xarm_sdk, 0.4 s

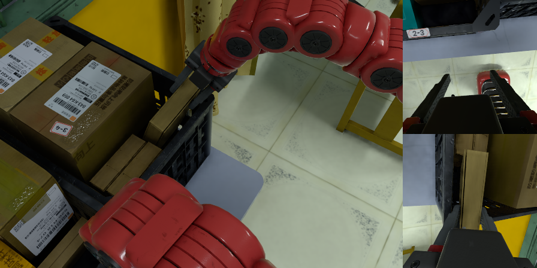R 830 -52 248, 45 9 -89, 89 0 45, 38. L 655 279 274, 0 0 -100, 0 -100 0, 80. Camera 516 366 889, 31 -46 -83, -84 -55 0
right.set_servo_cartesian([830.2, -52.4, 248.2, 153.0, -4.6, 92.6])
right.set_gripper_position(406)
left.set_servo_cartesian([655.5, 278.9, 274.3, 179.9, 0.1, 0.0])
left.set_gripper_position(850)

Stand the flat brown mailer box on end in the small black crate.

right.set_servo_cartesian([860.8, -52.0, 205.8, 147.0, -4.4, 92.4])
right.set_gripper_position(413)
left.set_servo_cartesian([656.3, 278.7, 274.2, 180.0, 0.1, 0.0])
